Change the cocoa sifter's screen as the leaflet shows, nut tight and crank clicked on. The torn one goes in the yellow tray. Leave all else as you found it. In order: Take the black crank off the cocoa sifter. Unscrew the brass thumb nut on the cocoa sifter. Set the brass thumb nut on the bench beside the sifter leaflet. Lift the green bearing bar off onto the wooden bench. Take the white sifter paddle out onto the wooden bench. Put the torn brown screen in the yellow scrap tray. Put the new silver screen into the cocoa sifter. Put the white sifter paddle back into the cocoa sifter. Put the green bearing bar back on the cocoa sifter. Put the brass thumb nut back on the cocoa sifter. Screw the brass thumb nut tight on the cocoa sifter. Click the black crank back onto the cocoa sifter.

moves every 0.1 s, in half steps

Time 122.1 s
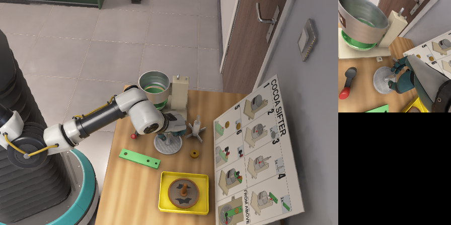C553 R503716390501600500575500566028t515526624i524568625m506568625r490540566l478538559e409678355

hold
hold
Rt500503500i500496500m500495500
hold
Ri500496500m500495500
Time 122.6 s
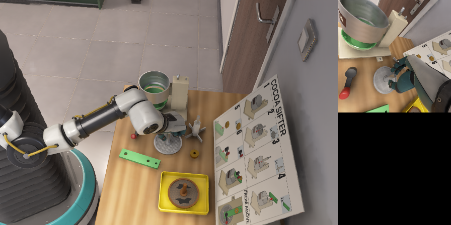C553 R503716390501600500575500566022t515528624i524565625m506565625r490540566l478538559e408678356

Rt500503500i500496500m500495500
Ri500496500m500495500
Rt500503500i500496500m500495500
Rt500503500i500496500m500495500
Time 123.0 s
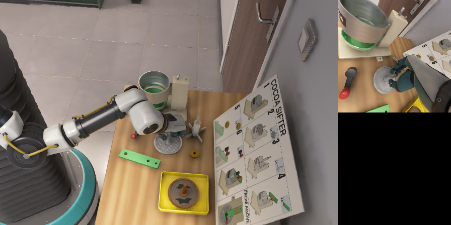C553 R503716390501600500575500566014t515530624i524561625m506559625r490540566l478538559e408678355

Rt500503500i500496500m500495500
Rt499503500i500495500m500495500
Rt499503500i500495500m500495500
Rt500503501i500495500m500496500
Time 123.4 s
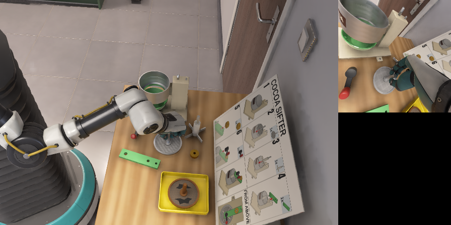C553 R503716390501600500575500566006t515534624i524556626m506553626r490540566l478538559e408678355

Rt500502499i499499499m500499499
Rt501509497i498497498m500497497r500500498l501501499
Rt502515494i498494497m500494496r500500497l501501497
R498488502t502516494i498492497m499493496
